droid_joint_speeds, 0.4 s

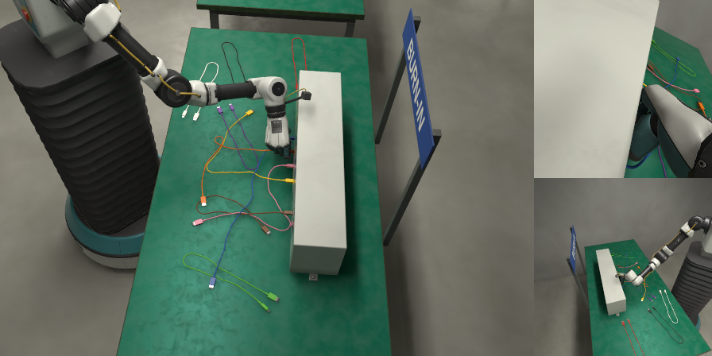R joints 20 27 54 -13 -86 131, 382 -598 43, 20 -19 -96, -71 -71 -1, 1, tips 18 34 107, 19 54 109, 7 46 62, -10 43 55, -22 42 51. Torso joints 439. Base. Camera -348 -1309 1344, 38 43 -82, 77 -64 3

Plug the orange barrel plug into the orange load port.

[0.00, 0.00, -0.01, 0.00, 0.00, 0.00, 0.91, -0.005, -0.057, 0.026, -0.013, 0.068, 0.038, 0.000, -0.004, 0.007, 0.000, -0.001, 0.003, 0.000, 0.000, 0.000, 0.000, -0.001, 0.001, -0.001]
